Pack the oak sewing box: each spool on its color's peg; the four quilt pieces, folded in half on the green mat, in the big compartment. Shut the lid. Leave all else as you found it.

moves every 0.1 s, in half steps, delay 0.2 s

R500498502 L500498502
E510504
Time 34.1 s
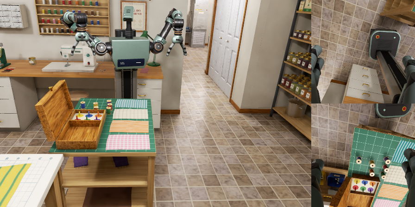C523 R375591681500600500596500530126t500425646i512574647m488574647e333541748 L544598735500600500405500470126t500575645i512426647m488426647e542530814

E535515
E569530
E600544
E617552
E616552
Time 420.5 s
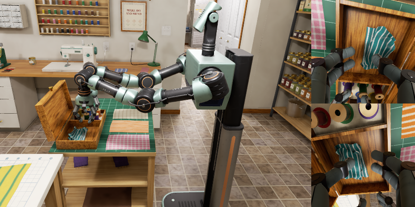C523 R411646563495600492600504492026t500478646i512521647m488521647e488608589 L412646535495600507401496483027t500523646i512479647m488479647e492608518

hold
R504496500 L504498500
hold
B498500500
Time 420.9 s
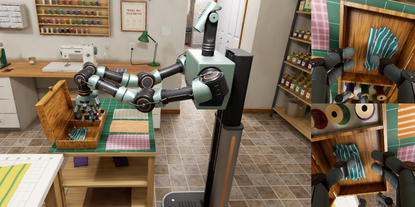C523 R412646564497600493600503492026t500478646i512521647m488521647e488608589 L413645535496600507401497483027t500523646i512479647m488479647e492608518

B490502500
B477506501
B462511501
B451514501
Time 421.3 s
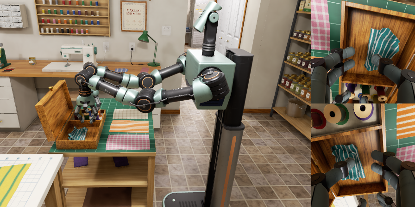C523 R413646563497600493600502492026t500478646i512521647m488521647e489608589 L415646535497600507401498483027t500523646i512479647m488479647e493608518

B443516501
B441516502
B440516502
B445515501
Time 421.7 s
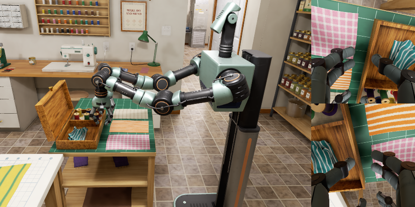C523 R436645557496600493600503492026t500478646i512521647m488521647e509608584 L438645530496600507401497483027t500523646i512479647m488479647e513609513

B453513501
B463510501
B475507501
B489503500
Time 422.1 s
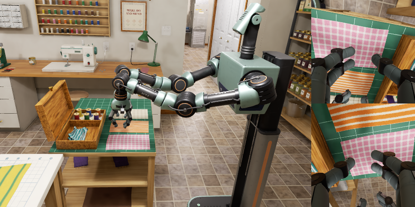C523 R459645552496600493600503493026t500478646i512521647m488521647e532608579 L461645524496600507402497483027t500523646i512479647m488479647e537608508

hold
hold
hold
hold
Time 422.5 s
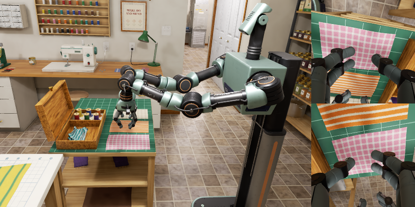C523 R463645551497600493600503493026t500478646i512521647m488521647e539607578 L465646523496600507402497483027t500523646i512479647m488479647e543607506

hold
hold
hold
hold
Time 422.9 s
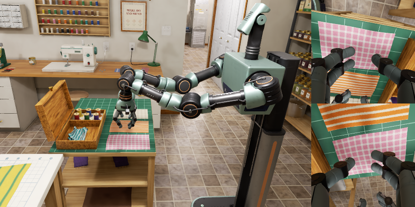C523 R463645551497600493600503493026t500478646i512521647m488521647e539608578 L465645523496600507402497483027t500523646i512479647m488479647e543608506

hold
hold
R506502500t500497500i500503500m500503500 L506502500t500503500i500497500m500497500
R506508500 L506508500
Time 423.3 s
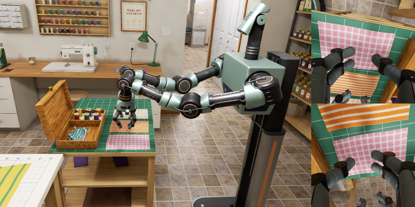C523 R463645551497600493600503493026t500478646i512521647m488521647e539608578 L465646523496600507402497483027t500523646i512479647m488479647e543608506

R506518500502498500500m500503500 L506518500498500500500t500502500
R508526501502498498500 L508526501498502498500
R510536499504498498500 L510536501498502498500
R510540499504498498500 L510538501496502498500
